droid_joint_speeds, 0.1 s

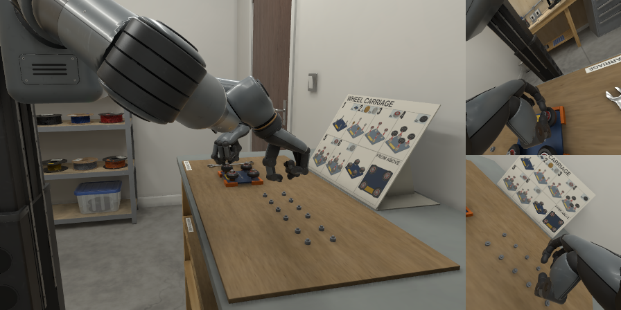R joints 38 60 -69 124 20 -63 73, 510 -110 998, 0 0 -100, 98 19 0, 8, tips 17 29 108, 25 64 109, 6 43 75, -13 40 66. L joints 35 58 -49 99 99 -95 -111, 433 237 949, 1 -1 -100, 89 46 0, 1, tips 18 -33 107, 25 -57 109, 6 -45 64, -14 -43 56. Torso joints 810. Base. Camera 243 -835 1243, 19 95 -23, 98 -19 0

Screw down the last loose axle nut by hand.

[-0.01, 0.03, 0.01, 0.03, -0.01, 0.00, 0.00, 0.91, 0.000, 0.000, 0.000, 0.000, 0.000, 0.000, 0.000, 0.000, 0.000, 0.000, 0.000, 0.000, -0.22, 0.17, 0.21, 0.16, 0.07, 0.38, 0.63, 0.99, 0.003, 0.018, 0.000, 0.000, -0.023, 0.001, 0.000, 0.000, 0.000, 0.000, 0.000, 0.000, 0.000, 0.000, 0.000, 0.00]
